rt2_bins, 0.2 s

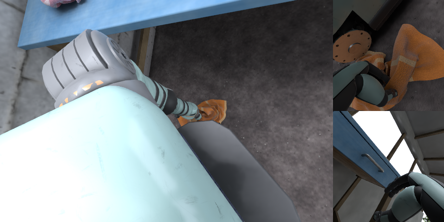R 544 -271 601, 77 38 -52, 56 0 83, 40, tips 12 13 104, 18 66 105, 4 66 105. L 151 330 75, 3 63 -78, -2 78 63, 2, tips 14 -34 103, 18 -49 105, 3 -47 104. Base. Head 57 63. Camera 273 53 1019, -25 38 -89, 72 -54 -43

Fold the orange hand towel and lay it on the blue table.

0 128 128 128 128 128 128 128 128 128 128 128 128 128 128 128 128 131 128 130 128 126 124 255 128 127 128 128 128 128 128 128 128 128 128 128 128 128
